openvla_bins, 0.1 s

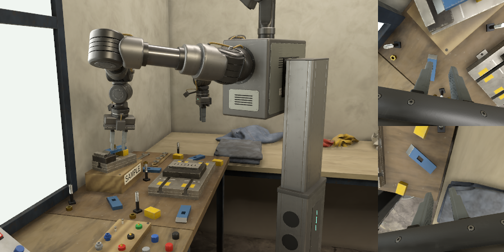R 72 -36 1829, 2 98 20, -20 -19 96, 30. L -271 78 1329, -11 96 27, 94 1 34, 30. Base. Camera 542, -1 -98 -21

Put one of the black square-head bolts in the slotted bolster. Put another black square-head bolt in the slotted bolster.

113 139 131 128 128 128 69 113 137 123 130 124 131 62 128 128 128
